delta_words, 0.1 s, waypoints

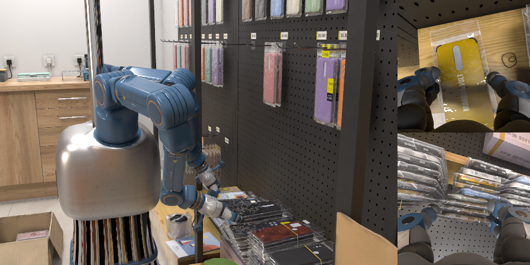R 91 554 1251, 81 50 32, -42 12 90, 73, tips 0 -48 116, 16 45 118, -16 49 118. L 66 627 1655, 49 85 17, 19 8 -98, 73, tips 0 48 115, 15 -46 117, -15 -51 117. Camera 653, 0 22 97, 100 1 0

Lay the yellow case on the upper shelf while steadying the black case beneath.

R right 0 ccw 1 close 14t500503500i500500500m500496500 L near 1 tipaway 0 open 8t500506500i500495500m500497500
